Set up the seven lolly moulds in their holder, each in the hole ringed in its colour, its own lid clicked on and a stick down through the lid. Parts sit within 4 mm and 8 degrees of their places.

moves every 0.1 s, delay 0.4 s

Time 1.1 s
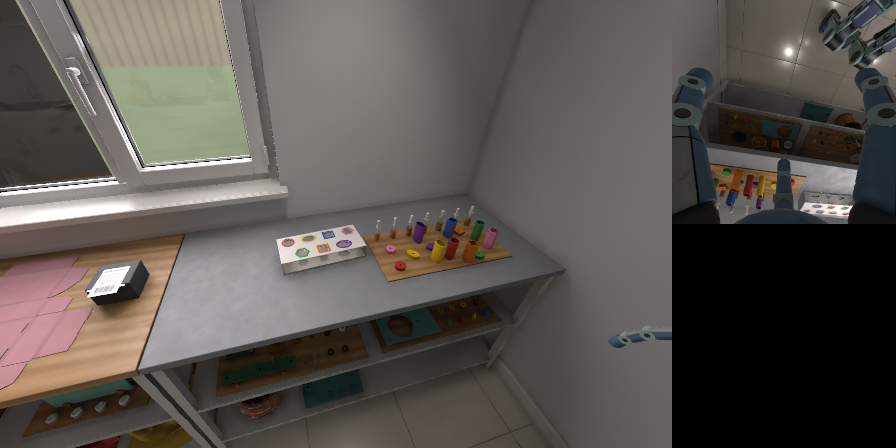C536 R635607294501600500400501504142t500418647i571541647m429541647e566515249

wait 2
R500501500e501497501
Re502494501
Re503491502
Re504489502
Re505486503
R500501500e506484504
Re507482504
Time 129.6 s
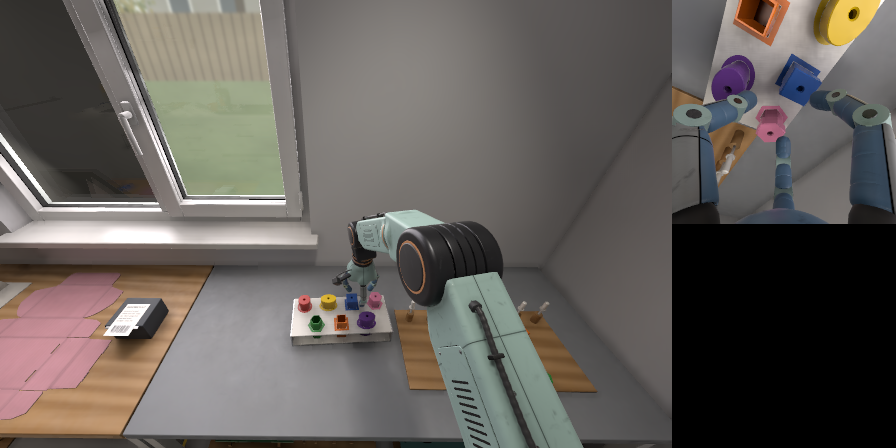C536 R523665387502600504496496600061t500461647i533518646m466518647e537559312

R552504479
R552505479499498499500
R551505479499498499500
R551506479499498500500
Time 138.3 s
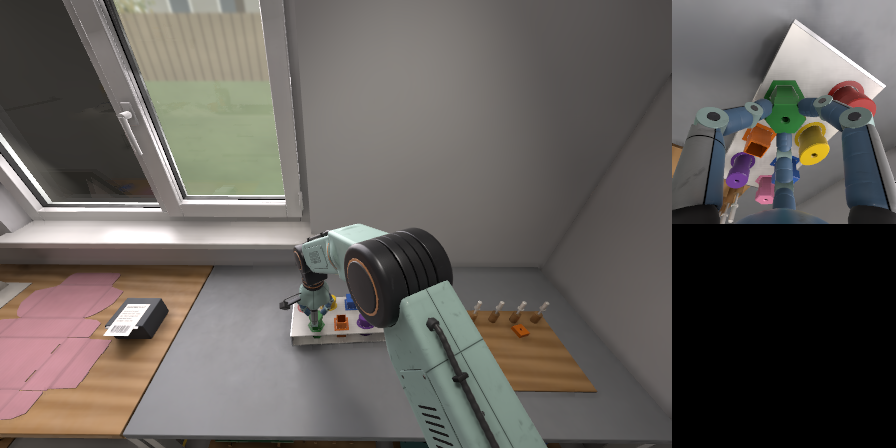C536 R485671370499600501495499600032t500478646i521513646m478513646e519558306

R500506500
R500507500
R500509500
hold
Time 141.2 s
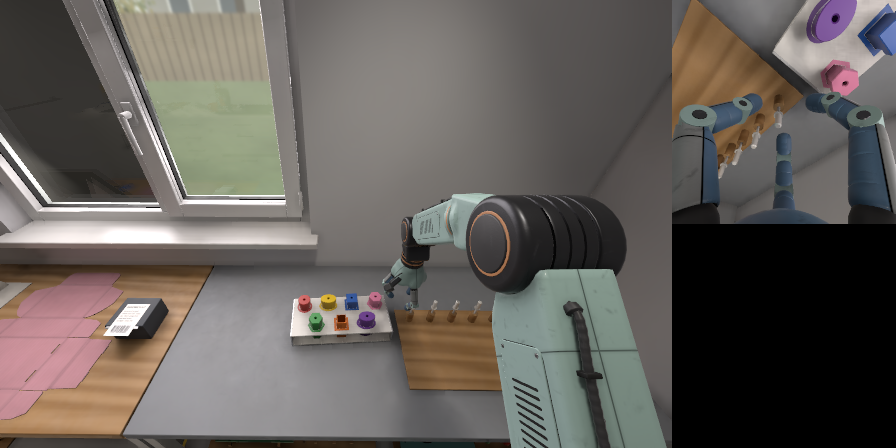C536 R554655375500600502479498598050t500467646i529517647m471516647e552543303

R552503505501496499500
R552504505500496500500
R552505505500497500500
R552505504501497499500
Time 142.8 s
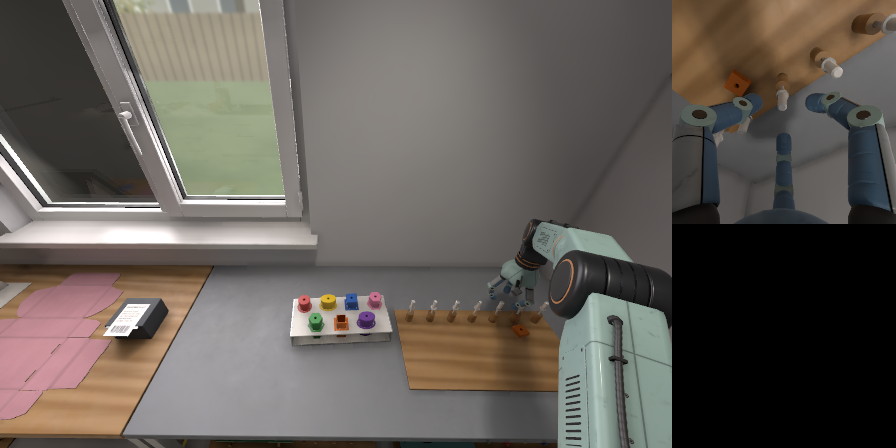C536 R636664382501600503461498592050t500467646i529517647m471516647e594571310

R500501500t500504501i495497500m505497500
R499505500
R499509500t500505500i495497500m505497500
R499514500t500506500i495497500m505497500
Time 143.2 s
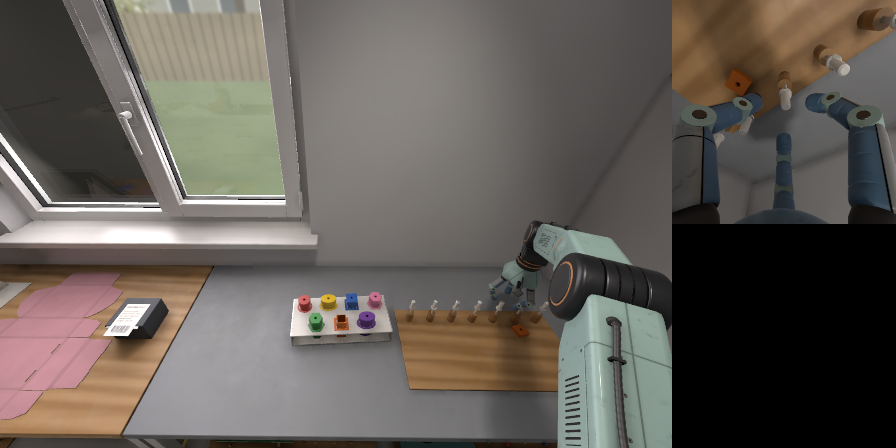C536 R637665383502600503461498592050t500467646i529517647m471516647e595573310

R500517500t500506500i495497500m505497500
R500514500t500506500i495497500m505497500
R500508500t500506500i495497500m505497500
R500504500t500506500i495497500m505497500
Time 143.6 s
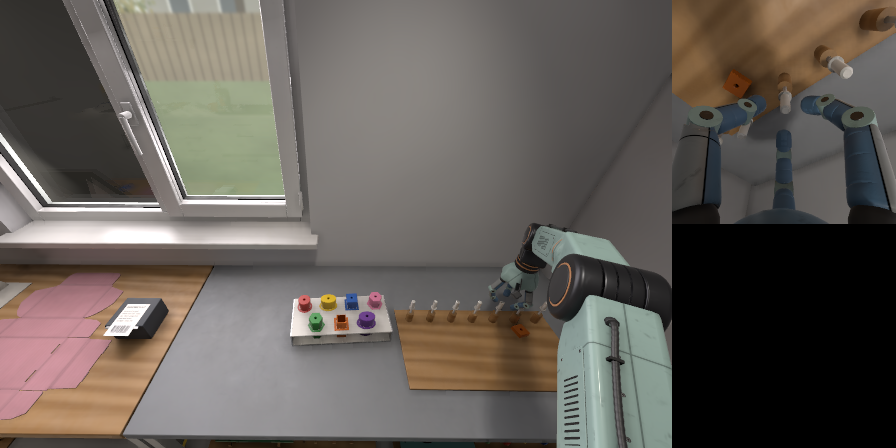C536 R637667383502600503461498592039t500472647i523514647m476513647e595574310

Rt500506500i495497500m506497500
Rt500506500i495497500m506497500
Rt500506500i495497500m506497500
Rt500506499i495497499m506497499
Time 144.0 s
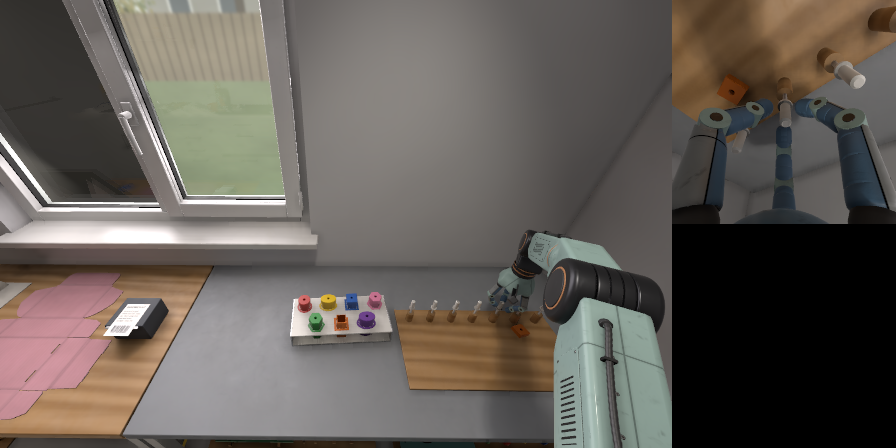C536 R636673383502600503461498592025t500480647i518510647m482510647e596577311

Rt500506499i495497499m506497499
Rt500503499i497498498m504498498
Rt500505497i492495495m507495495
Rt500508495i488493493m511493492
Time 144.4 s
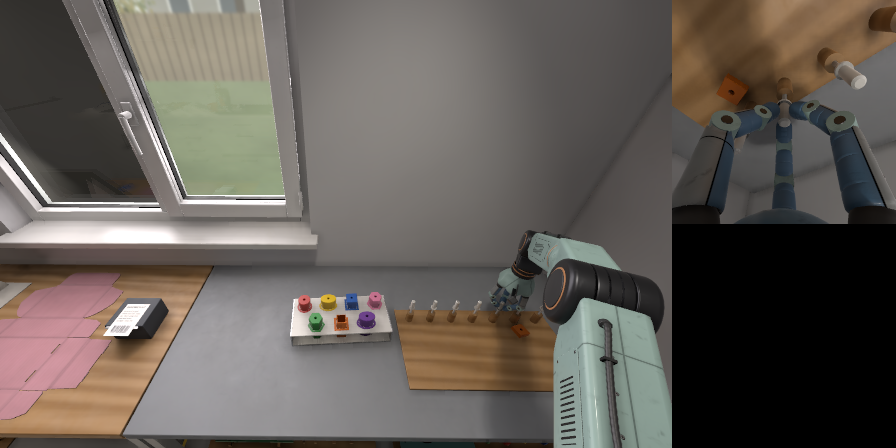C536 R637673383502600503461498592011t500487647i512507647m489507647e596577311

Rm511493493
Ri489494494
Ri490494494m510494494
R500499500
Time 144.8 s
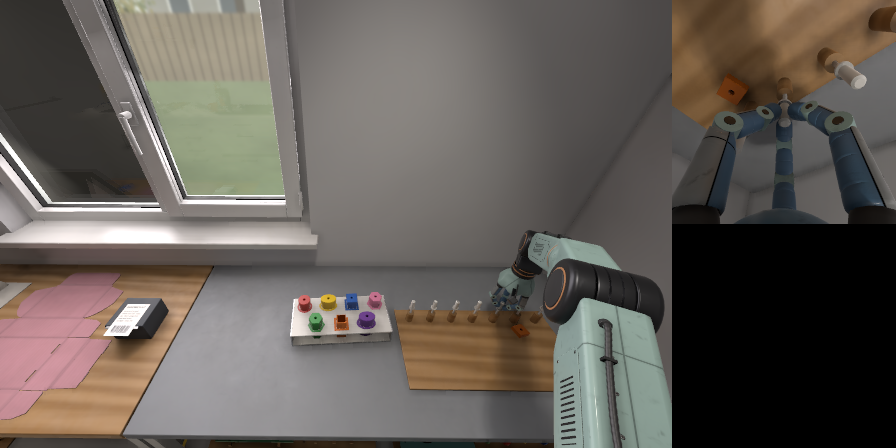C536 R637673383502600503461498592008t500488647i511506647m490506647e596577311

R500494500
R500487500
R500476500
R499466500
R493459500
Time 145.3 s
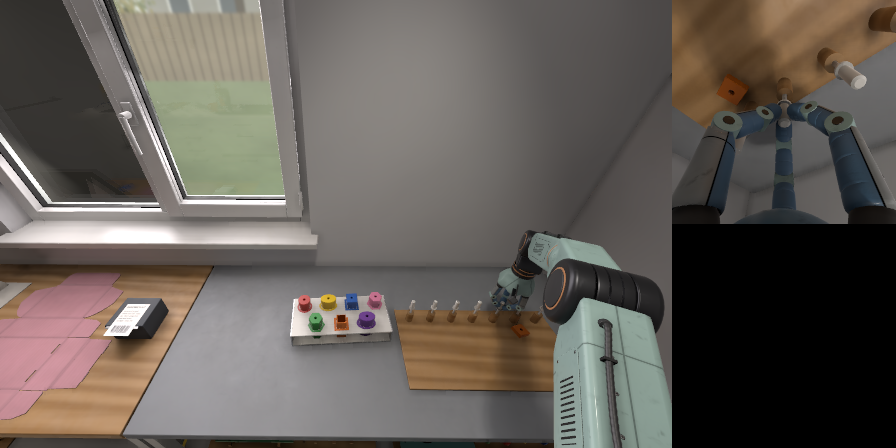C536 R637673383502600503461498592007t500489646i510506646m491505646e596577311

R485457501
R472459501
R462466501
R455473501
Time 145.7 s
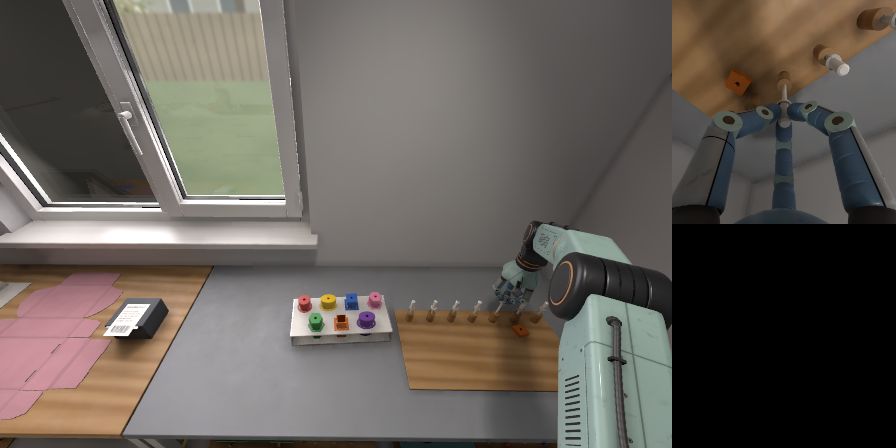C536 R636663383502600503461498592007t500489646i510506646m491505646e595572309

R451478501
R449482502
R448486502
R446489502
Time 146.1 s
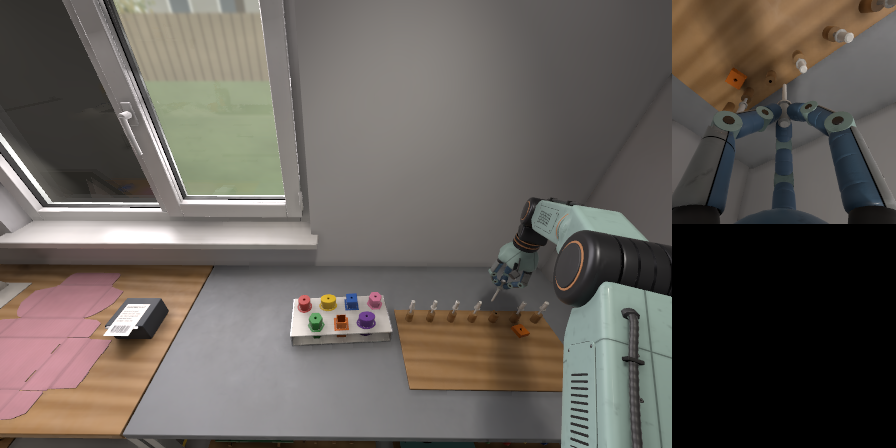C536 R625646383502600503461498592007t500489646i510506646m491505646e587558306

R446491501
R446493501
R447495502
R447496502
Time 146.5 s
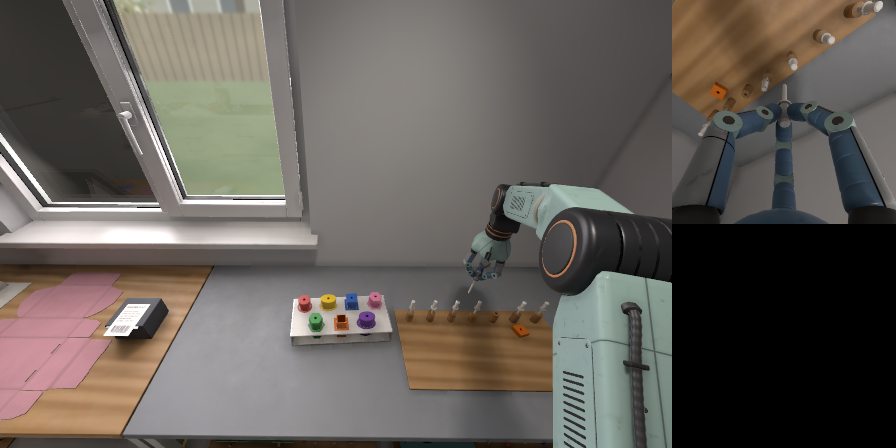C536 R603638383502600503461498592007t500489646i510506646m491505646e575548303

R446497502
R446498501
R446499501
R446500502
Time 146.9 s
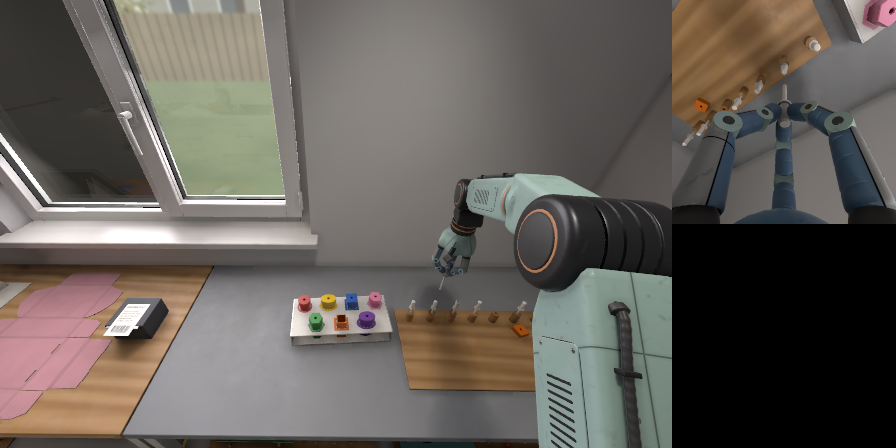C536 R580635384502600503461498592007t500489646i510506646m491505646e564543302

R446501502
R447502502
R446503501
R446504501499500500500
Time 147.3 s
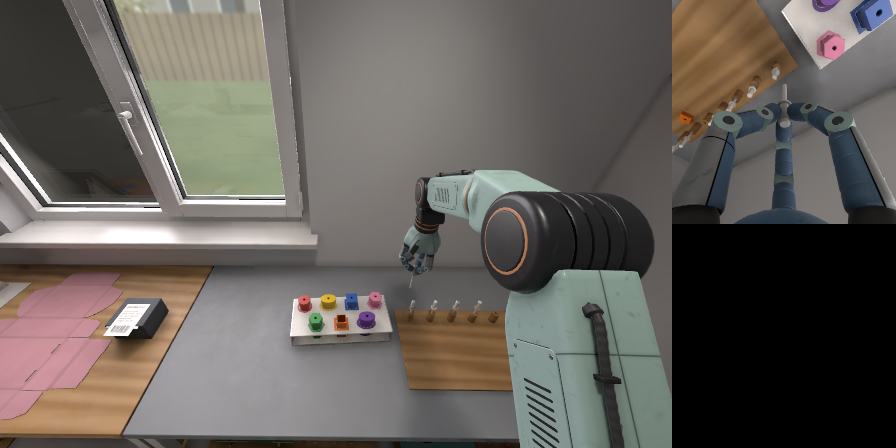C536 R556633385502600503461498592007t500489646i510506646m491505646e554541301

R446504502i490493495m510495495
R446505503
R447507502
R447508501
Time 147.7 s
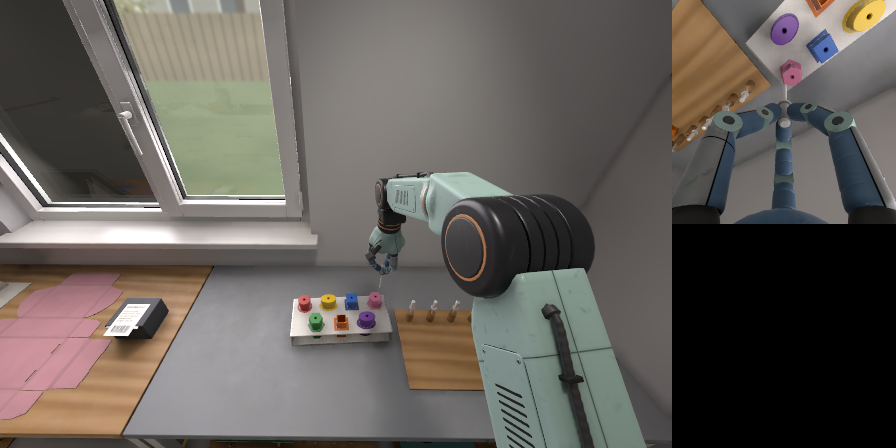C536 R532634385502600503461498592007t500489646i510506646m491505646e544543302

R446509501
R446510502
R449512502
R455514501
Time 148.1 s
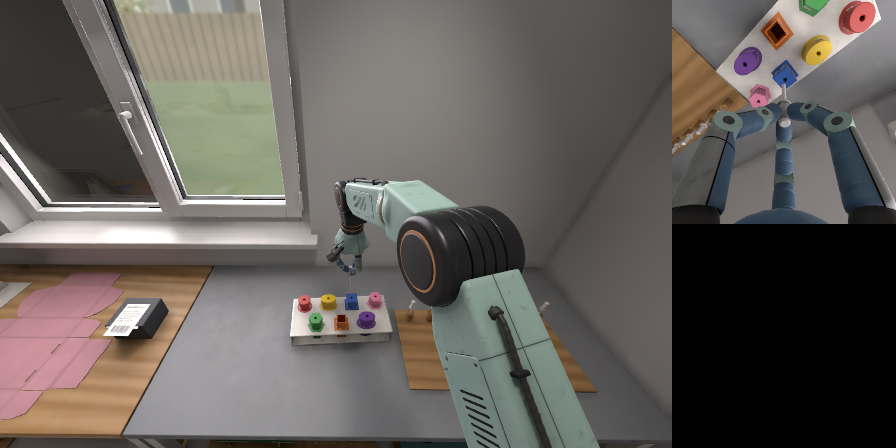C536 R509636386502600502461499592007t500489646i511506647m491506647e533550305

R462515501
R475513501
R488511501
R496506501
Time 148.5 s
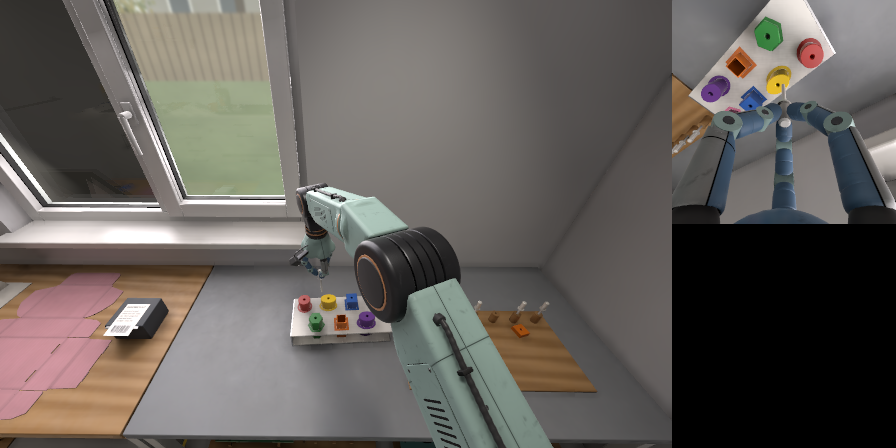C536 R486641387502600502461499592007t500489646i511506647m491506647e520561308

R499502500
hold
hold
R501502500500500502500
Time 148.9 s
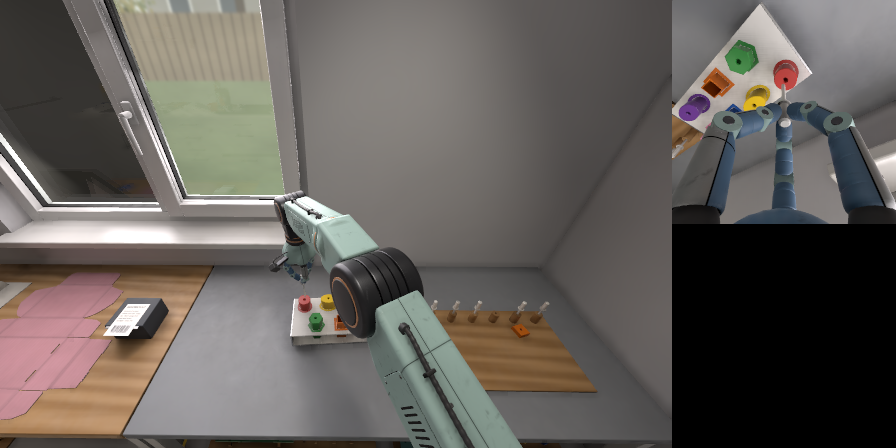C536 R474646387502600502461499592007t500489646i511506647m491506647e514571310

R501504501500500503500
R501505500
R501506500
R500508500
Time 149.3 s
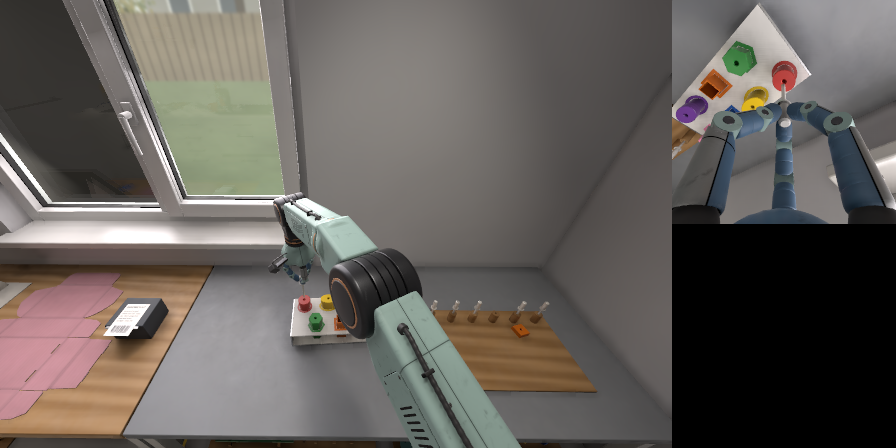C536 R474647387502600502461498592007t500489646i511506647m491506647e514571310

R500510500
R500514500
R501518500
R501522500i489493493
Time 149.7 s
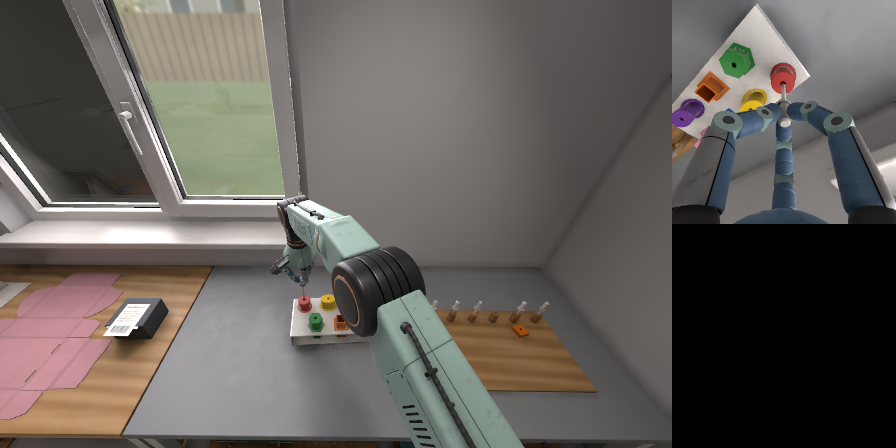C536 R474649387499600502461497592007t500489646i511506647m491506647e515570310

R500522501
R500522500
R500519500
R500515500
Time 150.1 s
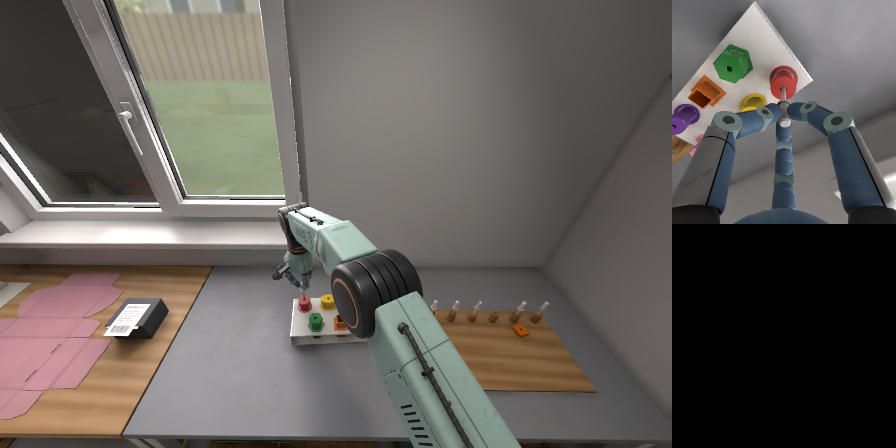C536 R474655387499600502461498592007t500489646i511506647m491506647e514572311

R500510500
R500504500
R500501500
hold
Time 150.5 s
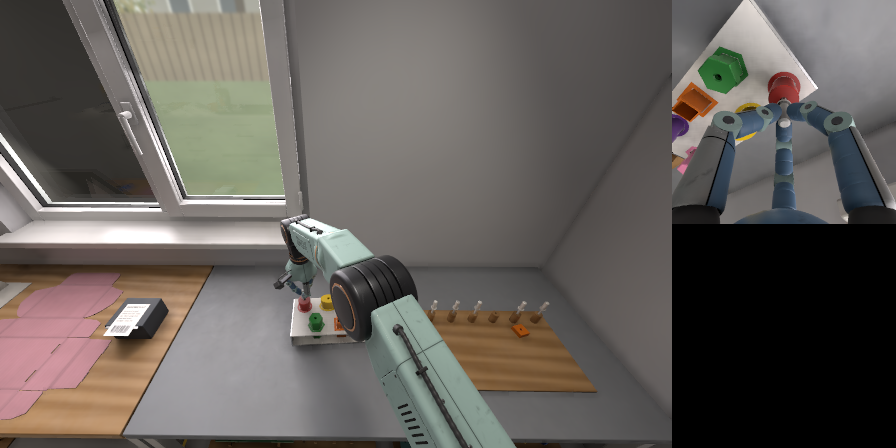C536 R474664387499600502461498592007t500489646i510506646m490505647e514577312

hold
Rt500504498i495496497m505497497
R500500500t500499500i499500500m501500500
Rt500498500i502501500m498501500
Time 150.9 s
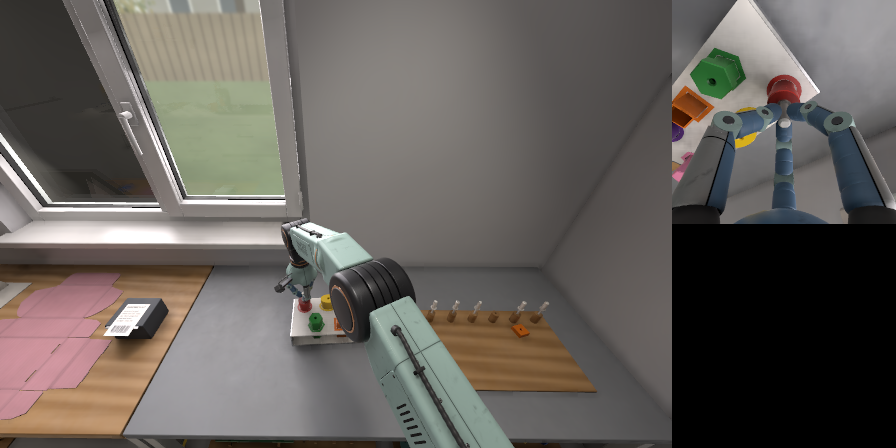C536 R474667387499600503461497592007t500488646i511506647m490505647e513578313

Rt500496500i503502500m496502500
Rt500490500i509505500m490506500
Rt500488500i511506500m488507500
Ri508505500m491505500
Rt500496500
Ri501501500m499501500
hold
